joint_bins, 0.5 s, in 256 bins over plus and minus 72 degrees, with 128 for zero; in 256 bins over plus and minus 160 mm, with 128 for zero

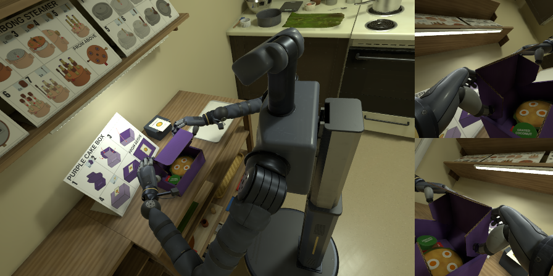R joints 6 45 -25 121 28 -12 26, 524 -123 163, 58 55 -60, 58 24 78, 62, tips 16 9 125, 21 86 125, 4 85 125, -13 86 122, -26 85 110. L joints 28 40 -37 99 121 -27 -62, 565 69 163, 32 -74 -60, -42 45 -79, 62, tips 16 -8 125, 21 -86 125, 4 -85 125, -12 -86 122, -27 -88 109. Torso joints 738. Base. Camera -16 562 950, 36 -62 -70, -93 -31 -20

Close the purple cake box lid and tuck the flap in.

114 120 129 119 110 161 111 162 128 128 128 128 128 128 128 128 128 128 128 128 128 128 128 106 108 154 120 140 105 77 163 128 128 128 128 128 128 128 128 128 128 128 128 128 128 128 128 128 128 128
